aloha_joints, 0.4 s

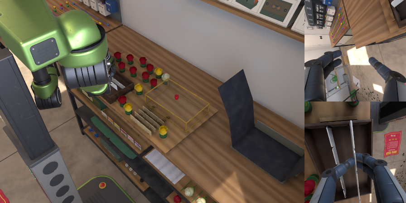R joints -58 36 53 -28 -73 -117, 427 280 98, -15 -1 -99, -99 0 15, 0, tips 0 -7 144, 12 6 146, -12 6 145. L joints 58 -16 138 0 -110 -1, 282 540 246, 42 66 -62, -33 -52 -79, 65, tips 0 42 145, 12 -40 147, -12 -40 147. Torso joints 780. Base. Camera -203 -835 1164, 46 53 -71, 74 -68 -3
[1.011, -0.282, 2.411, 0.001, -1.920, -0.009, 0.52, 0.000, 0.042, 0.145, 0.012, -0.040, 0.147, -0.012, -0.040, 0.147, -1.018, 0.620, 0.922, -0.485, -1.279, -2.045, 0.00, 0.000, -0.007, 0.144, 0.012, 0.006, 0.146, -0.012, 0.006, 0.145, 0.780, 0.000, 0.000, 0.000]

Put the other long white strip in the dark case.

[1.011, -0.282, 2.411, 0.001, -1.920, -0.009, 0.52, 0.000, 0.042, 0.145, 0.012, -0.041, 0.147, -0.012, -0.041, 0.147, -1.018, 0.627, 0.872, -0.493, -1.240, -2.025, 0.00, 0.000, 0.020, 0.129, 0.012, -0.020, 0.130, -0.012, -0.020, 0.129, 0.780, 0.000, 0.000, 0.000]
